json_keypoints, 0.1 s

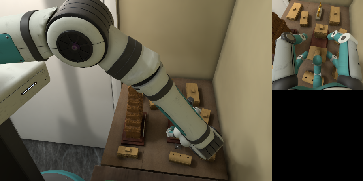R 556 390 93, -34 67 -66, 77 -20 -60, 59, tips 0 -57 146, 54 -18 147, 20 28 148, 12 -17 93, -34 -12 148. Base. Camera 623 -163 753, -31 67 -67, 91 42 0
{"arm": {"points": [596.9, 310.2, 173.0, 525.9, 398.2, 116.9, 586.8, 382.1, 69.7], "thumb": [0.0, -57.0, 146.4], "index": [54.2, -17.7, 146.8], "middle": [20.2, 27.8, 147.7], "ring": [12.1, -16.9, 92.8], "little": [-33.7, -11.5, 148.3]}, "base": [0.0, 0.0, 0.000]}

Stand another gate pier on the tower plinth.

{"arm": {"points": [595.7, 312.3, 172.0, 530.4, 399.2, 111.9, 580.2, 386.2, 73.4], "thumb": [0.0, -57.7, 147.0], "index": [54.1, -17.7, 146.9], "middle": [8.7, 18.0, 142.1], "ring": [12.1, -16.8, 92.8], "little": [-21.1, -4.1, 143.3]}, "base": [0.0, -0.1, 0.000]}
